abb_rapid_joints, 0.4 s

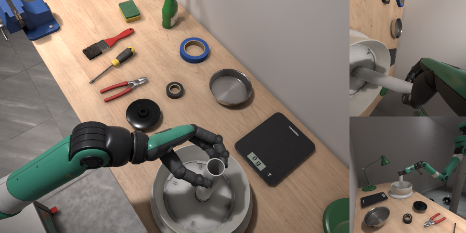R joints 18 28 94 -14 -53 -63, 806 -316 237, 33 -85 -41, 93 37 -1, 33, tips 21 31 153, 30 84 154, 6 83 154. Camera 612 -419 837, 30 38 -87, 82 -58 3
MoveAbsJ [17.7,28.4,94.4,-13.6,-53.2,-63.2], vmax, fine, tool0;
g_MoveTo 32.8;
Set_thumb [20.6,30.6,152.8];
Set_index [29.7,84.3,154.1];
Set_middle [5.8,83.3,153.9];

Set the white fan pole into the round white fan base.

MoveAbsJ [8.3,38.7,75.6,-53.4,-65.6,-24.8], vmax, fine, tool0;
g_MoveTo 17.8;
Set_thumb [24.7,60.1,144.3];
Set_index [29.3,64.7,148.2];
Set_middle [6.3,73.8,150.7];
